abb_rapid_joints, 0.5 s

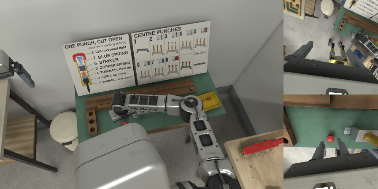R joints 75 15 -94 76 77 -79 -125, 476 -34 56, 0 0 -100, 16 -99 0, 42. L joints 145 23 -129 50 -45 113 -161, 472 254 540, 0 0 -100, 0 -100 0, 110. Torso joints 466. Base. Camera 102 -10 1024, 44 -14 -89, -31 -95 0
T_ROB_R: MoveAbsJ [75.0,14.6,-94.0,76.5,77.4,-79.3,-125.4], vmax, fine, tool0;
T_ROB_R: g_MoveTo 42.1;
T_ROB_L: MoveAbsJ [144.7,22.8,-129.2,49.5,-44.9,113.3,-161.4], vmax, fine, tool0;
T_ROB_L: g_MoveTo 110.0;
Set_torso [466.3];
Set_base [0.0,0.0,0.0];

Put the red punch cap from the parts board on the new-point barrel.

T_ROB_R: MoveAbsJ [71.4,13.1,-95.2,72.5,75.1,-75.9,-126.7], vmax, fine, tool0;
